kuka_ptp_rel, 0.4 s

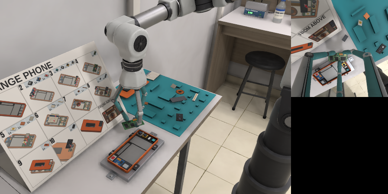R joints 74 9 -95 82 -106 82 50, 447 111 58, -1 -2 -100, -90 -43 1, 34, tips 0 -22 198, 19 8 197, -23 13 199. Torso joints 436. Base. Camera 50 680 626, 43 -70 -56, -84 -54 3

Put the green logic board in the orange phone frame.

PTP_REL {A1 1.42, A2 -2.44, A3 -2.28, A4 -0.17, A5 1.68, A6 -0.64, A7 -29.76}
GRIP(19.0)
